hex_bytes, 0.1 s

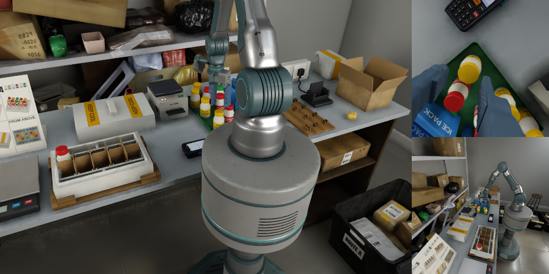R 46 652 1173, 0 100 0, -86 0 51, 48. Base. Camera 790, 1 58 81, 100 -1 0

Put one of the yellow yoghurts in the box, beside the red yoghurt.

7FE80185B800800800767800800800
